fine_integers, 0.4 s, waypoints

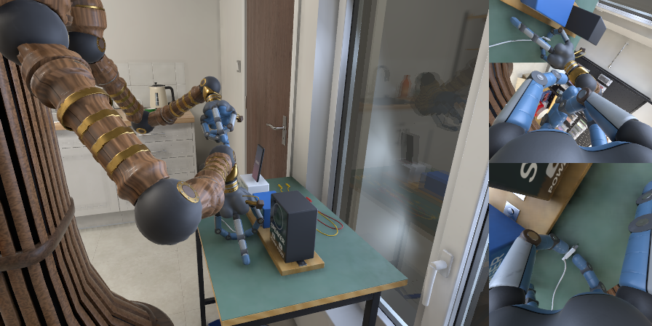R 537 -131 805, 21 -3 -98, -97 15 -21, 18, tips 0 -18 163, 143 0 160, 0 19 163, -145 0 158. L 518 34 1087, 3 -81 -59, 95 -17 28, 0, tips 0 -33 118, 22 1 179, 0 5 155, -22 0 179. Base. Camera 321 -972 1369, 24 91 -33, 97 -26 0
53715,-13105,80457,-19446,22781,-2439,1770,0,-1840,16291,14308,-29,16023,-8,1890,16271,-14548,-42,15786,51794,3355,108725,18435,13378,-6497,0,0,-3329,11766,2219,52,17912,0,500,15549,-2249,18,17872,0,0,0

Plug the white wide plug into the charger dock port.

53711,-13106,80440,-19442,22777,-2447,295,0,-1033,16289,14574,-29,15764,-8,1128,16280,-14510,-44,15830,51808,3364,108719,18438,13377,-6490,0,0,-3423,11959,2215,46,17906,0,1512,14807,-2259,45,17872,-6,-2,-3
